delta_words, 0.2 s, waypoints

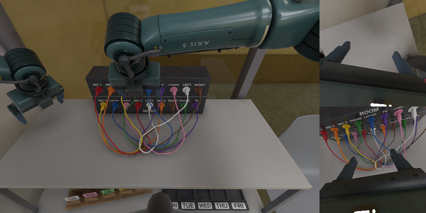R -55 265 361, 0 87 49, 100 -1 0, 86. L -388 344 380, -40 88 26, 55 0 84, 110. Base. Head 0 41. Camera 1284, 0 66 75, 100 0 0

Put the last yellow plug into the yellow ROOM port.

R right 12 up 5 near 11 tipright 1 open 24 L right 0 B500500500
